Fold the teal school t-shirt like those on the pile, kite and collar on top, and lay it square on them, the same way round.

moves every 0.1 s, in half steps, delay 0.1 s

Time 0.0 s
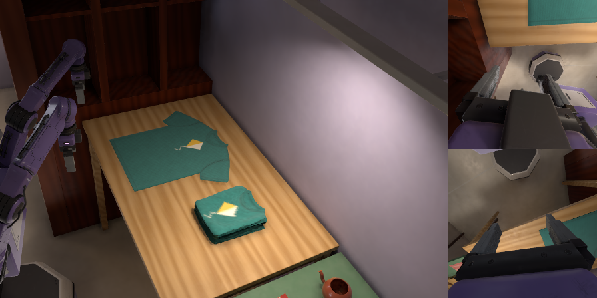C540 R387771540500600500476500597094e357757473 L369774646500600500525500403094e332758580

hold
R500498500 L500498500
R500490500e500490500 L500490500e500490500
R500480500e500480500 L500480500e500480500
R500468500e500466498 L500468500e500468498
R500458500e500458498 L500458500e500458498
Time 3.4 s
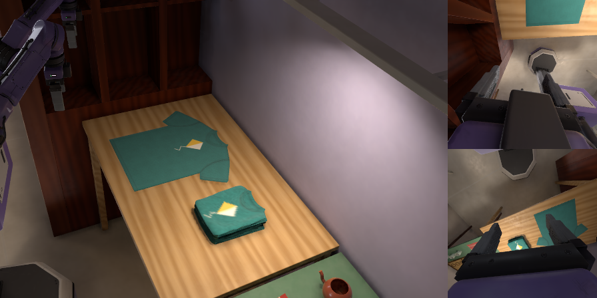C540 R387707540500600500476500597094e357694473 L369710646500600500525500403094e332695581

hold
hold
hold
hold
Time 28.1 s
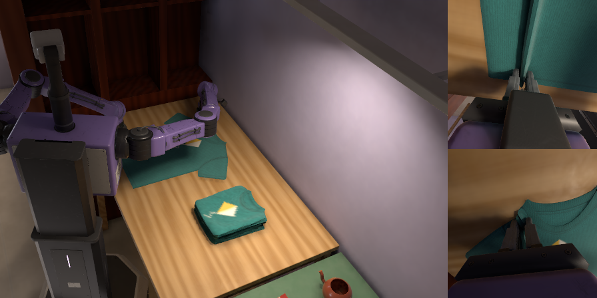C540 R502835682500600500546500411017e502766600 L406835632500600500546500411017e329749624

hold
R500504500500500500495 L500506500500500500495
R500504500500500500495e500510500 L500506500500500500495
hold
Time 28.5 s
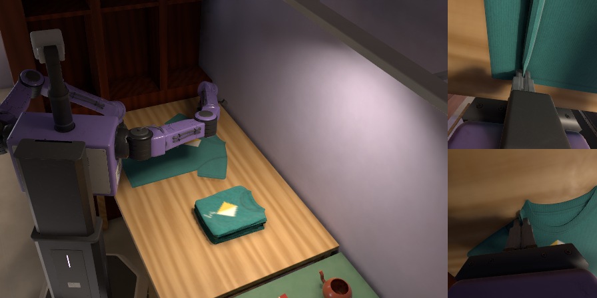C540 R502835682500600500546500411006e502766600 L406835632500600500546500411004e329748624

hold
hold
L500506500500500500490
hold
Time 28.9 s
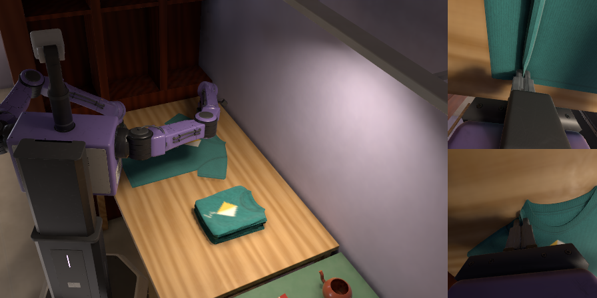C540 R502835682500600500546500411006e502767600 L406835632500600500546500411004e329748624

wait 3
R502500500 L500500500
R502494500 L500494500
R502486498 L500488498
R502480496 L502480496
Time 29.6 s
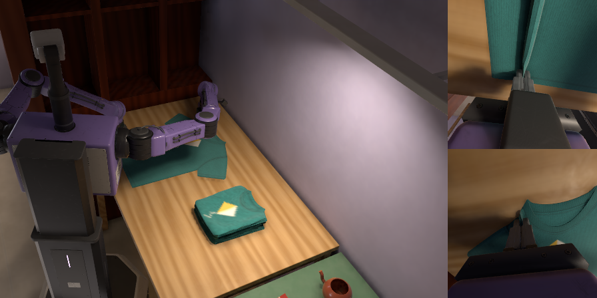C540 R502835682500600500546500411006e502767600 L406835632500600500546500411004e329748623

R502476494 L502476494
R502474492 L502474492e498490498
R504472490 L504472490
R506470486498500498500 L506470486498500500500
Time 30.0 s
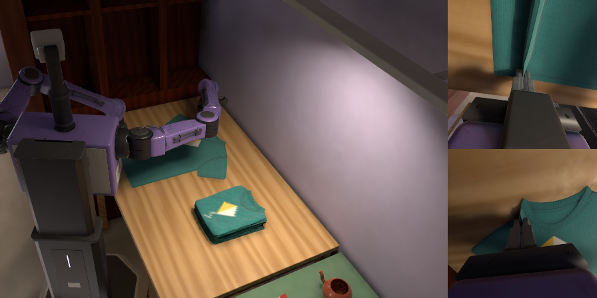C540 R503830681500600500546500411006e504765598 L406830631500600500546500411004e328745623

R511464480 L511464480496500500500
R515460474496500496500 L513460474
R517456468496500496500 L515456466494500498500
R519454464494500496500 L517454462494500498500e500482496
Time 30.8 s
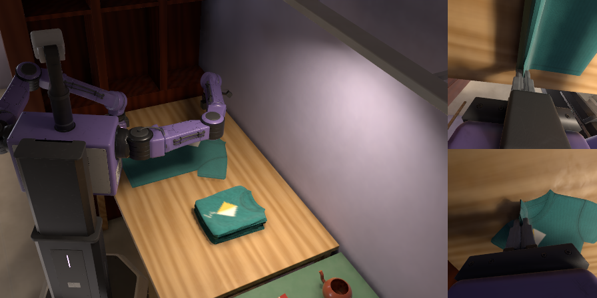C540 R508817672505600496546494411006e508760591 L411817621503600495546494411004e329739622

R519458464494500494500 L519458464492500498500
R519460466494500494500 L517460466492500498500
R519462466494500494500 L515462466494500496500
R517462468492500496500 L515464466494500496500e502492496
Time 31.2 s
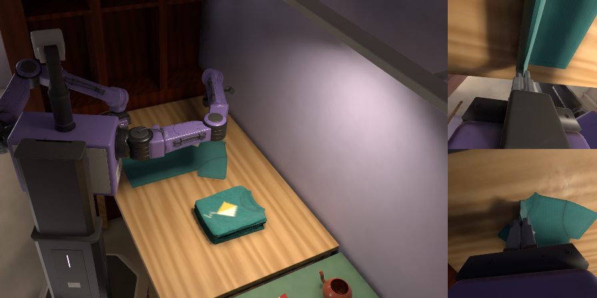C540 R512809666509599493546490412006e511758586 L414809615504599491546490412004e330735620

R517462468492500494500 L517464466492500496500
R517462468492500494500 L517464466492500496500
R517464468494500494500 L517464468492500496500
R517464466494500494500 L515464466492500496500
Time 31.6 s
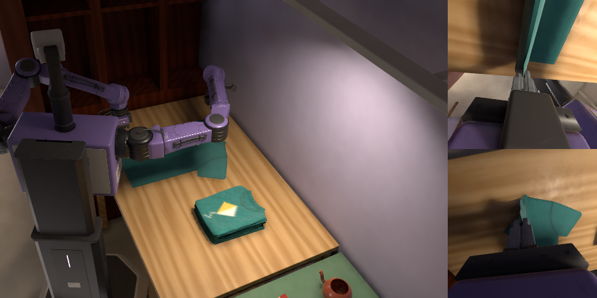C540 R515803660512599490545485412006e512757583 L417803609507599487546485412004e331733619

R517464466492498494500 L515464466492500496500
R517464466492498494500 L515464466492500496500
R515466468492500494500 L517466466490500496500
R517466468492500494500 L517466468490500496500e506498498
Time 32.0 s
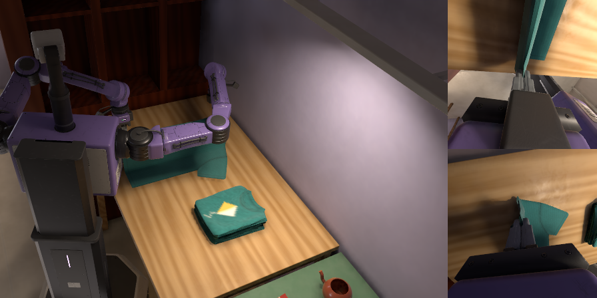C540 R517797655515598486546481413006e513756580 L420797604509598483545481413004e332731618

R517468468492500494500 L517468468490500496500e506498498
R517468470492498494500 L515470468492500496500e506498498
R511478478 L511480478494500498500
R506488488496500496500 L504488488
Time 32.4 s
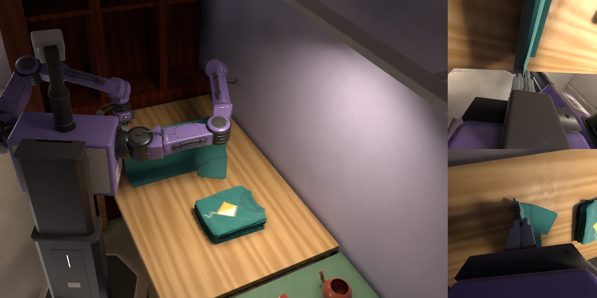C540 R520791649519597482545475414006e514754577 L423791598511597478545475414004e334730617

hold
hold
hold
hold
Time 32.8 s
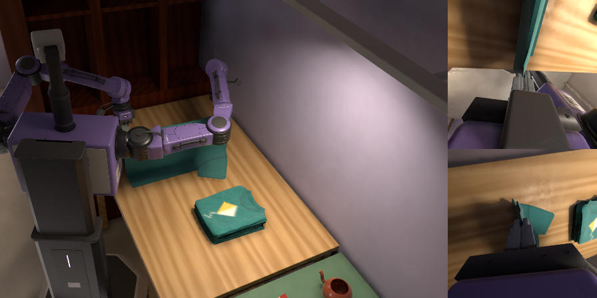C540 R521791649520596481544474414006e514754577 L423791598511597477545474414004e334730617

hold
hold
hold
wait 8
R496510506498500498500 L496510506498500498500
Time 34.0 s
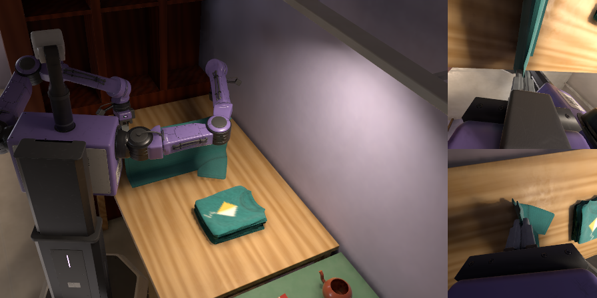C540 R521791648520596481544474414006e514754577 L423791597511597477545474414004e334730617

R492518514496500498500 L492518514496500498500
R487528520496500496500 L489526520494500496500
R487528524496498496500 L487528524494500496500
R487530524496498494500 L487530524494500496500
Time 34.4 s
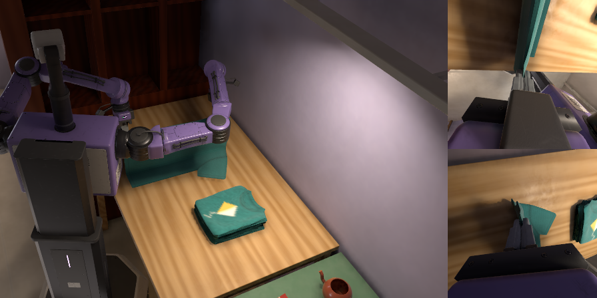C540 R519794651521596479544472415006e513754579 L422794600513596475545472415004e332732618

R487528524496498496500 L487530522494500498500
R487530524496500494500 L485530524494500498500e482534514
R487532526494500494500 L485532526494500498500
R485534528494498494500e485512536 L483534528492500496500
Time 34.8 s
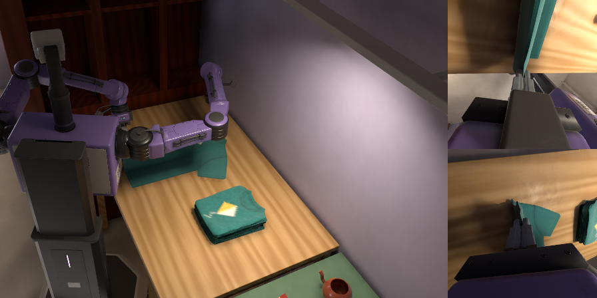C540 R517799655524594477544469416006e512755584 L420799604514595472544468416004e329736620

R483534530494498494500e483514538 L483536530492500496500
R483536530496498492500 L483536530492500496500
R483536530496498492500 L483536530492500496500
R483536530494498492500 L483538530492500496500
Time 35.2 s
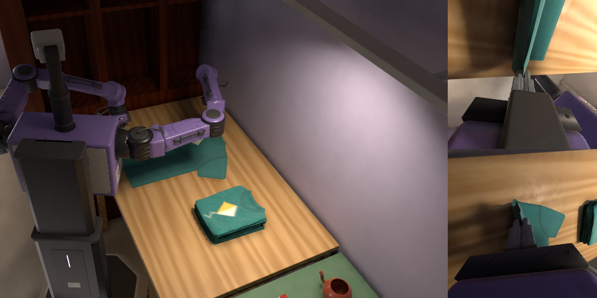C540 R515805660528592474543464417006e509757590 L417805609517593468543464417004e325742623

R483536532494498492500 L483538532492500496500
R483536532494498492500 L483536532492500496500
R485536532494498490500 L483536532492500496500e480540505
R483534530494498492500 L483534530492500496500
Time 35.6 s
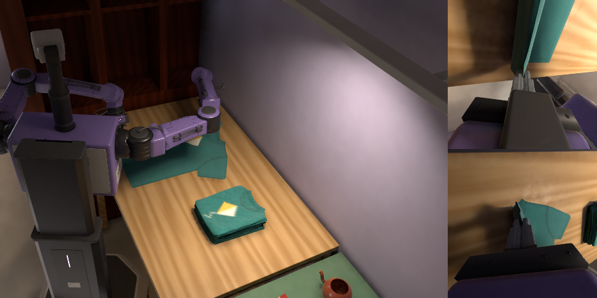C540 R512811665532590471542459419006e504758597 L415812614519591464542459419004e322748624

R485532530496498492500 L483532530492500496500
R485528530496496492500 L485530528492500496500
R487526528496496492500 L485526526492500496500
R485524526496498492500 L487524524
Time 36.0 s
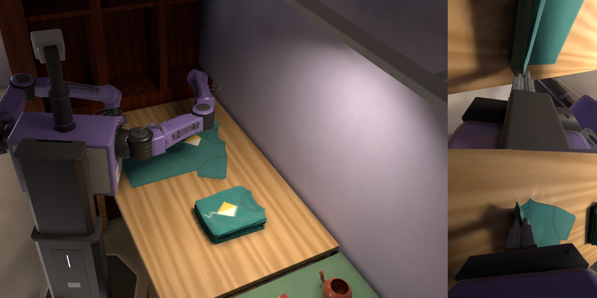C540 R509818671537587468541454421006e498761605 L412818620521589459541454421004e319755625

R487522524496498494500 L485522524494500498500
R487520522496498494500 L487520524494500498500
R489518522496498494490 L487520524494500498500
R487518522496498494500 L489518522494500496500
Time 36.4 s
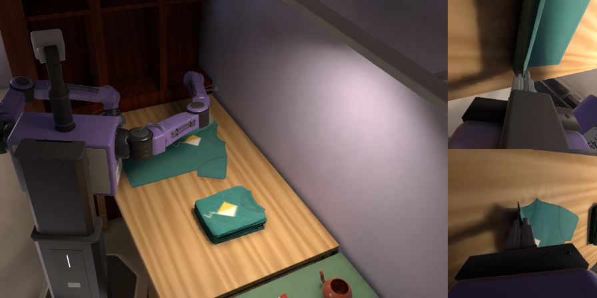C540 R507821674540585467540451423006e494763609 L410821623523587456540451423004e318758625

R487516522496498494500 L487518520494500496500e494524500
R489516522496496494500 L487516520494500496500e494524500
R491514520496496494500 L489516520494500498500e494522498
R492516518496498494500 L492514518
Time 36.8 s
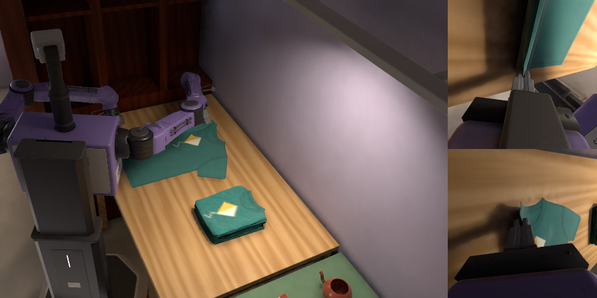C540 R505824679544583465539447425005e486765615 L407825628524585453539447425004e317762624

R492514516498498494500 L492514518496500498500
R490516516498498494500 L492514516496500498500
R492514516498498496500 L490514516
R492514516 L492514514496500498500
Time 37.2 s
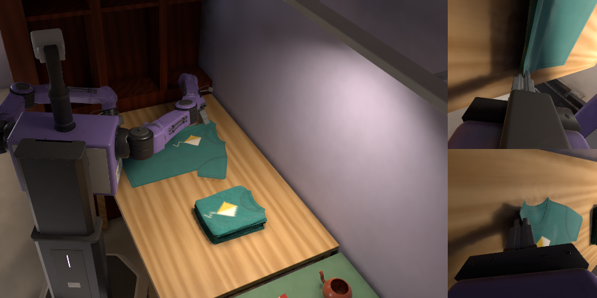C540 R504827681546581464539445426005e482766618 L406827630525584451539445426004e317764624

R494514514498500498500 L492516514
R494514514498498496500 L494514514
R494514514 L494514512498500500500
R494514514 L494512512
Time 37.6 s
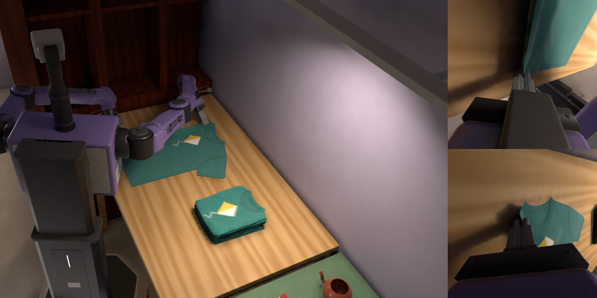C540 R502829683548580463538444427005e475768621 L405829633526583450538444427004e317766624

R494512512498500498500 L492514510498500498500
R494512510 L494512510498500498500
R494512508498498498500 L494512510
L496508506
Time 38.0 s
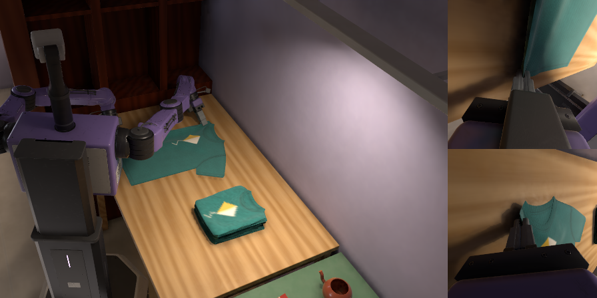C540 R501831685548579463538443427005e466771624 L404831635527582449538443427004e317767624

hold
hold
hold
hold
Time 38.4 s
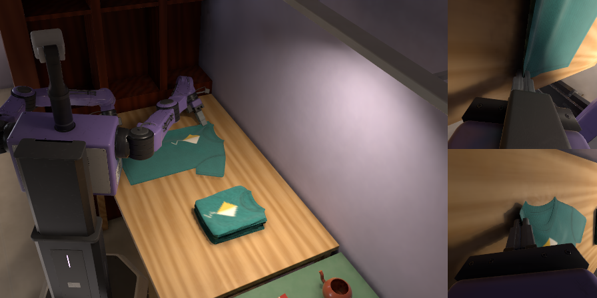C540 R501832686549579463538443428005e463772625 L404832635527582449538443427004e317768624

R500498502500502500513e472504505 L498498502500500500514
R500496502500502500515e466506507 L498496502500500500517
R498494504e466502507 L498494502
R498494504502500500500e484500504 L498494504
R498496504e506496500 L500494504502500502500
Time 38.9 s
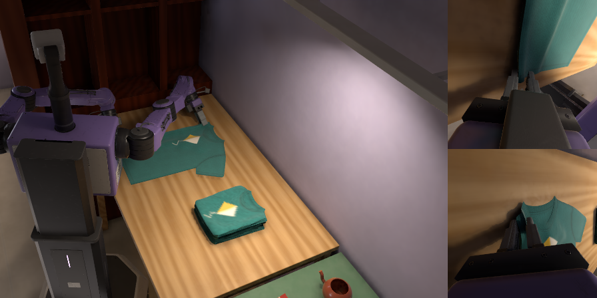C540 R501831686548579463538443427020e458773626 L403832635527582449538443427021e317768624

R498496504504500502504e526494499 L498496504504500502504
R496492510506500502500e532490495 L496492508506500504500
R494488516508500504503e524486495 L492490514508500504500
R489482522512500506500e522484495 L489484522512500506500
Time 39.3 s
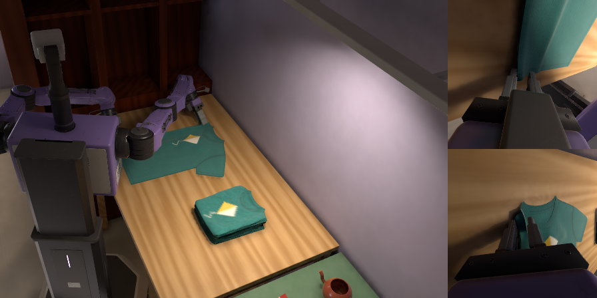C540 R500831687548580464538444426024e461772625 L403831636526583451539445426025e317767624

R487478526514500508503 L485480526514500506505
R487474526518500510500 L487472526518500508500
R489472520520500511505 L489472520518500510505
R496466512520500513500 L496464512520500511500e500464500
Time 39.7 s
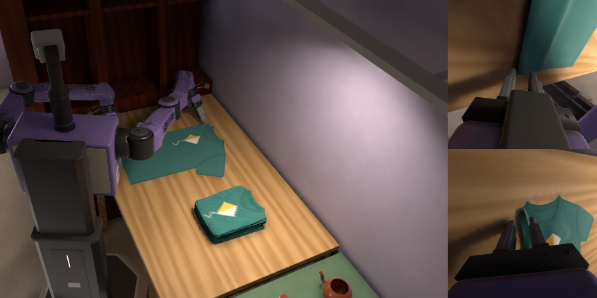C540 R498828691544585471540452422030e464769625 L401828640522588457541452422030e316763624

R498460502520502515506 L502458506522500511506e502462500
R504450496518502518500 L510450500524500511500
R506442490517504520504 L514444496524500513504
R510438488517504522500 L520440493524500513500
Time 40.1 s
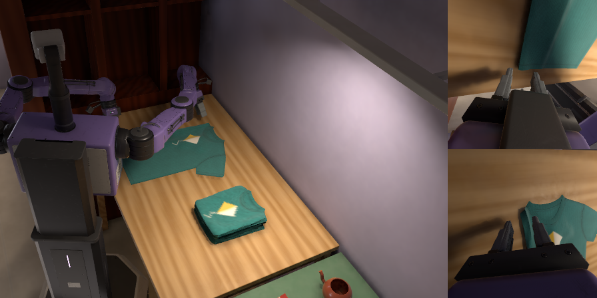C540 R498821693537591481543465417041e479764619 L401821642517594469543465417041e316756624

R512438484517504522500 L522438491522500513503
R514442482517502520500 L524442487520500511500
R515444480516502518505 L524444485518500510500e530452491
R519448474514502516500 L529448481518500508500
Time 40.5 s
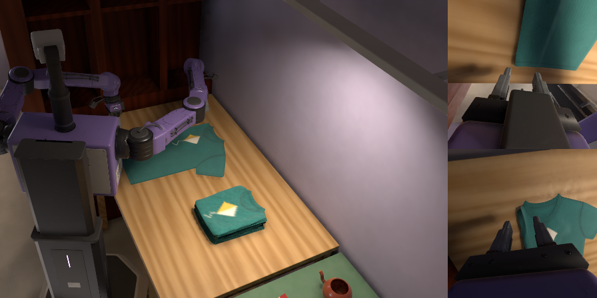C540 R500809690524597491546481413050e493758610 L405810640509598483546481413048e322743623

R521448471512502516500e547492451 L533448477518500508504
R525450465512502514500 L535448471516500508500
R529448463512500514500 L539448465516500508500
R533450459510500514500 L541450461514500508500
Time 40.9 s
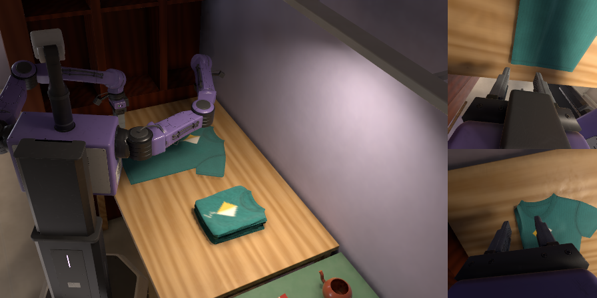C540 R503802686516599498546491412050e499757603 L410802637504600492546491412052e327737621

R531452457510500514503 L541454461512500506500
R523468469 L529468473508500504500
R510484482
hold
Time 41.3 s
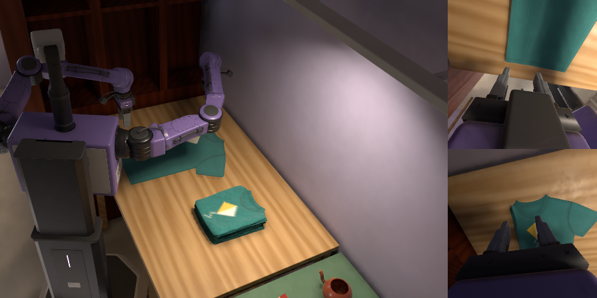C540 R509794679508600504546500411053e506755594 L417794631500600499547500412052e334729617

L498500502
hold
hold
hold
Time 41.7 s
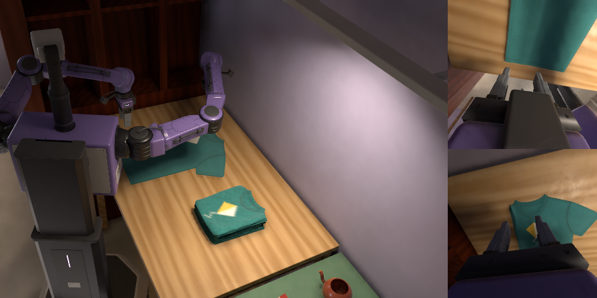C540 R508793678508600504546500411053e506755594 L417793630500600500547500412052e335728617

hold
hold
hold
hold
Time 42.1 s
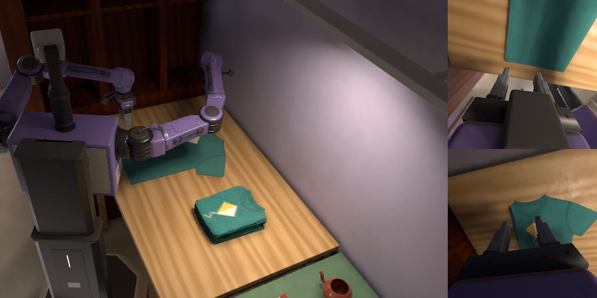C540 R509793678508600504546500411053e506755594 L417793630500600500547500412052e335728617

B496500500
B483500500
R500498498 B467500500
B453500500
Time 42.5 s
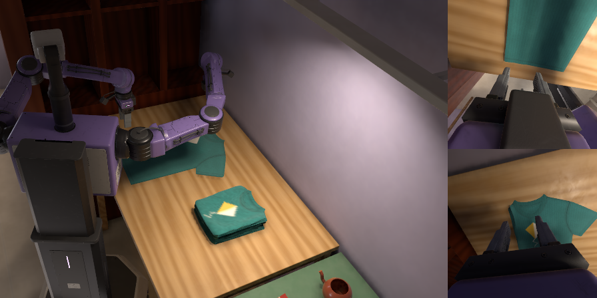C540 R509794676508600503546499411053e506755588 L417794628500600499547499412052e335729610

B448500500
B450500500
B462500500
B479500500
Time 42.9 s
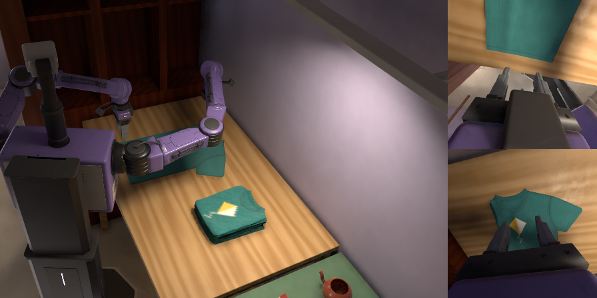C540 R509792656508600504546500411053e507755572 L418793608500600500547500412052e335728595

hold
hold
hold
hold
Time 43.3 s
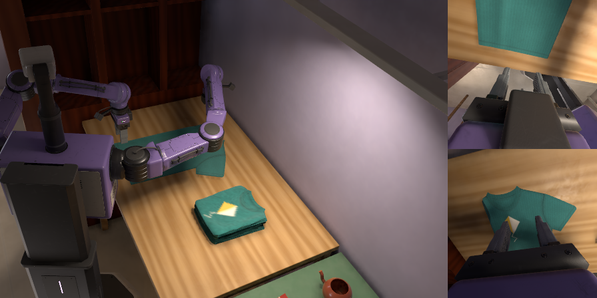C540 R509793652508600504546500411053e507755567 L418793603500600500547500412052e336728590

hold
hold
hold
R512532496498500502500 L506532496
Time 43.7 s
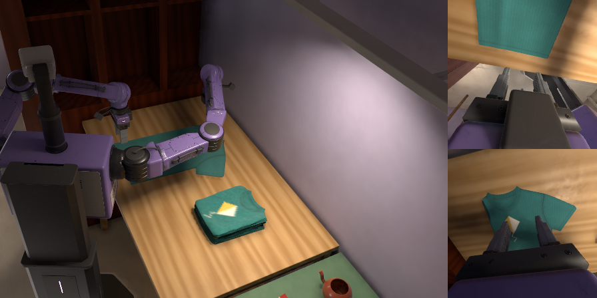C540 R509793651508600504546500411053e507755567 L418793603500600500547500412052e335728590

R526562489498500506500 L512560490
R536584485496500508500 L518584484e522540513
R538588485496500508500 L520586487e522540511
R532582489498500506500 L518582488e522542511
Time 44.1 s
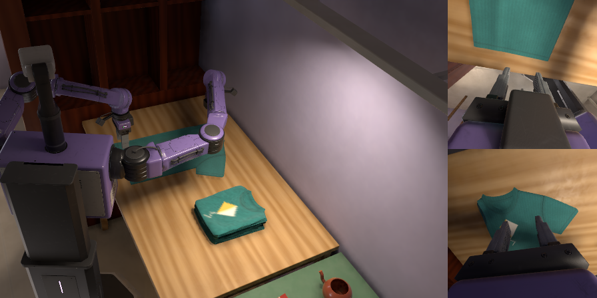C540 R514803650505600502546500411053e508758565 L420803602500600500547500412052e339734591

R526576489498500506500 L514576490e520538507
R522568489 L512568490e518536506
R520564491498500504500 L510564490e516534504
R516560494 L508560494
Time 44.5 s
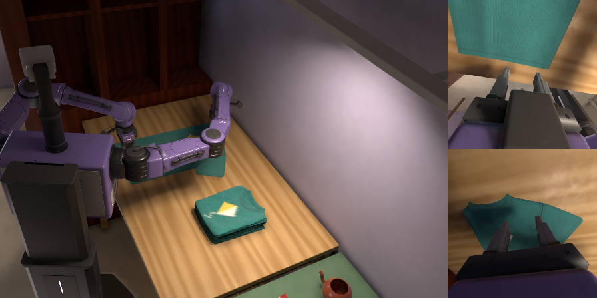C540 R518815648502600501546500411053e509761564 L422815600500600500547500412052e342739592

R510556496 L504556496
R504550498 L502550498
R502546498500500500500 L500544498
R500540498 L500540500
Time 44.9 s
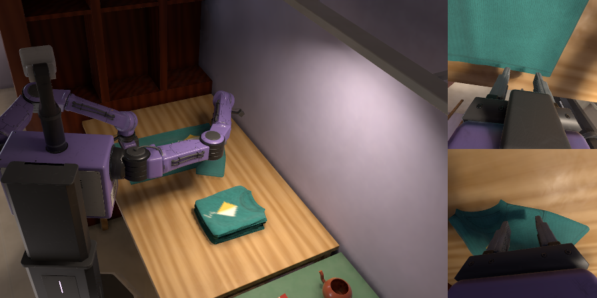C540 R520825647501600500546500411053e509764564 L423825599500600500547500412052e344743593

R500538500 L500538500e504526504
R500532500 L500534500
R500526500 L500528500
R498520500 L500520500
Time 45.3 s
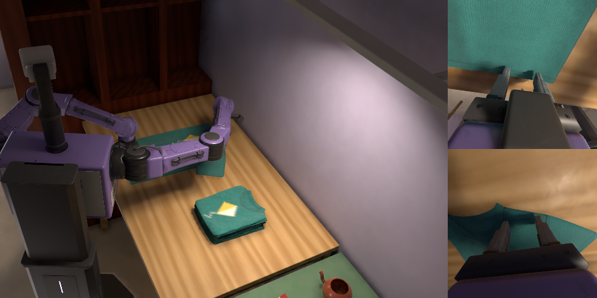C540 R520832647500600500546500411053e508766565 L423832599500600500547500412052e345748593

R498514500 L498516500
R498512500 L498512500
R500510500 L498510500
R500508500500500500497 L500508500
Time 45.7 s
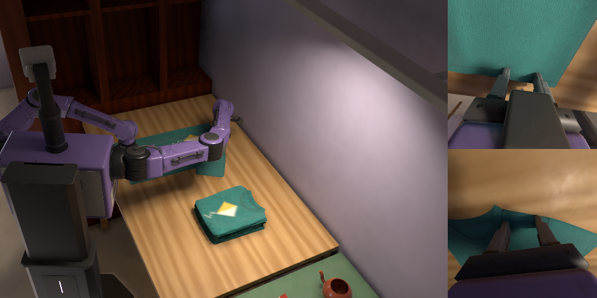C540 R520835647500600500546500411053e508766565 L423835599500600500547500412052e346749593

hold
hold
R500506500
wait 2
R500506502500500500497 L498506502500500500495
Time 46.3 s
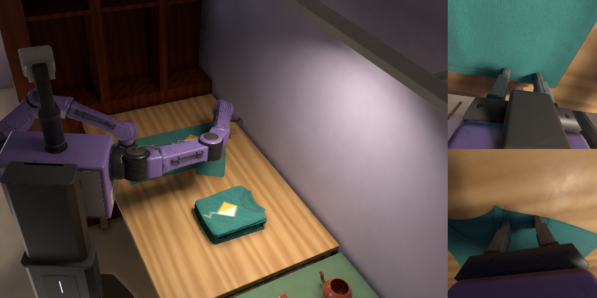C540 R520835647500600500546500411050e508766566 L423835599500600500547500412052e346749593

R498506504500500500490 L498506504500500500490
R498506506 L496506506
R496506508498500500497 L496506508500500500495
R496506508 L496506510
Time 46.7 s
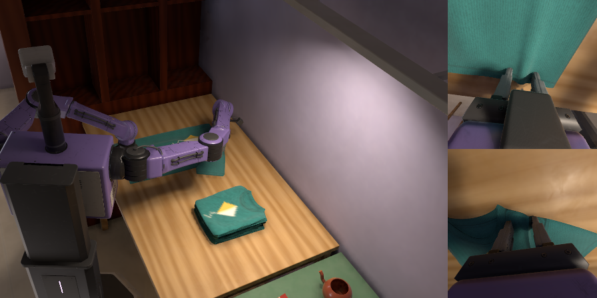C540 R520835648500600500546500411037e507766566 L423835600500600500547500412037e345749593

R496506508500500500494 L496506510500500500495
R496506508 L496506512
R496506508500500500496 L496506510500500500495
R496506510 L496506510
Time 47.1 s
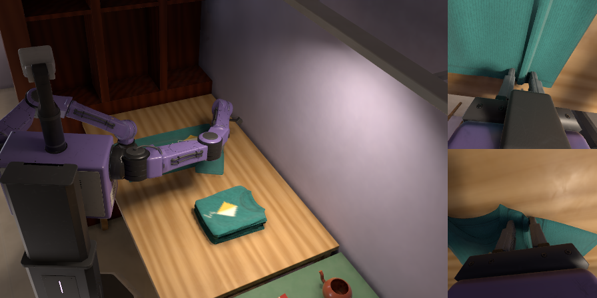C540 R519835649500600500546500411027e507766567 L422835601500600500547500412027e345749594

R496506510498500500495 L496506510500500500495
R496506510 L496506510
R498506508500500500495 L496506510500500500495
R498506508 L496506510
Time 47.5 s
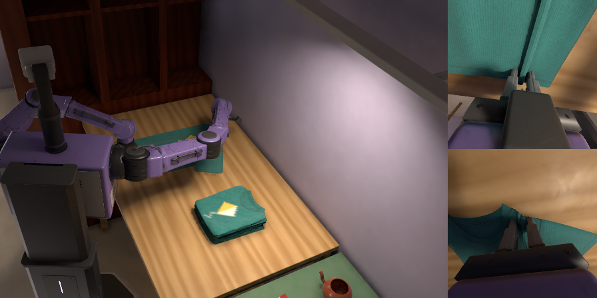C540 R518835650500600500546500411017e506767568 L422835602500600500547500412017e344749594

R498506508500500500495 L496506510500500500495
R496506510 L496506512
R496506510500500500494 L496506512500500502494
R496506510500500500494 L496506512500500502494
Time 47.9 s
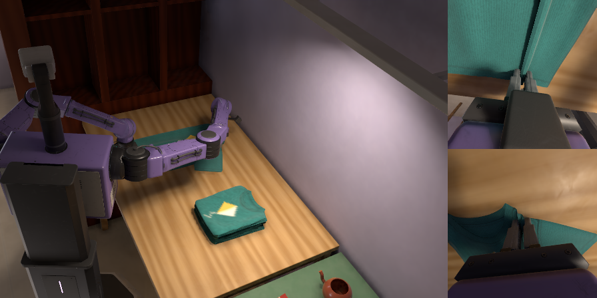C540 R518835651500600500546500411006e505767569 L421835603501600500547500412005e344750594

R498506508 L496506510
L496506508
hold
hold
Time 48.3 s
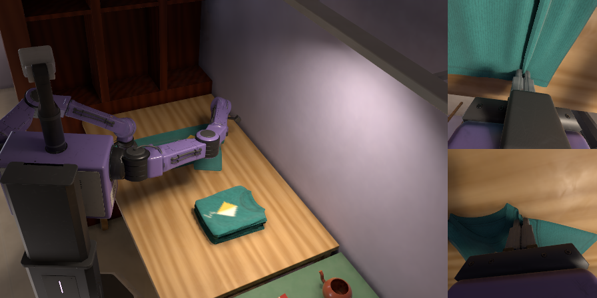C540 R518835652500600500546500411006e505767570 L421835604500600500547500412005e344750594

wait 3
R498500504 L498500504
R498496506 L498494506
R496488508 L496488508e490496502
R496482510e496502506 L496482510e490494502
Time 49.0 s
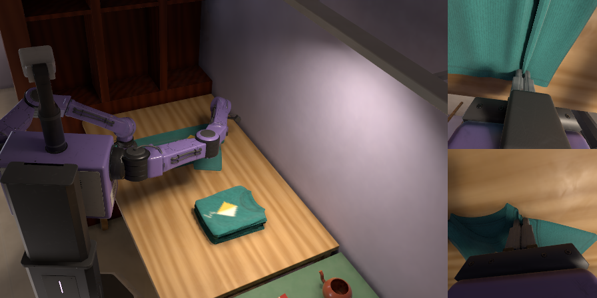C540 R517835652500600500546500411006e504767571 L421835604500600500547500412005e343749594

R494476510 L494478510e488492502
R494474512 L492476510e490490502
R494472514 L492472514
R492470518502500500500 L490470518502500500500
